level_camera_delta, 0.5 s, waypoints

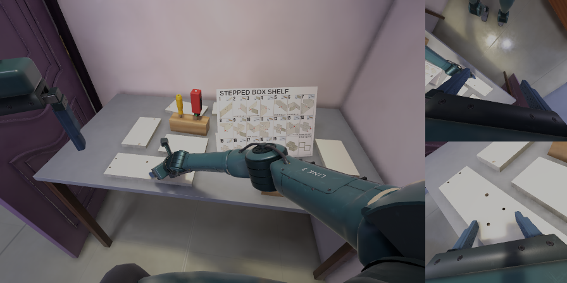R -207 612 522, -52 70 49, 68 0 73, 80. L -262 203 205, 0 100 0, -93 0 -37, 110. Base. Head -22 42. Camera 645, 0 67 74, 100 0 0

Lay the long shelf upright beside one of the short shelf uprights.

R493506445483501481500 L500500501500500500500
